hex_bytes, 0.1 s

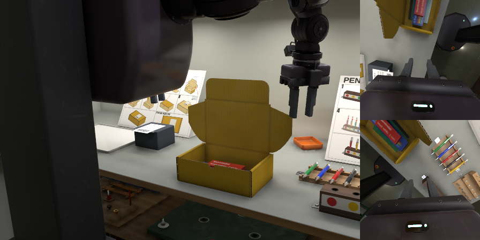R 297 230 926, -4 100 6, 96 2 29, 35. L -80 222 1154, 9 99 -6, -45 -2 -89, 36. Base. Camera 1264, -1 25 97, 100 5 0

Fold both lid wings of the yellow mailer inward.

7ED7E47D4813821726ADE86E7008067DD847865AC9800800800
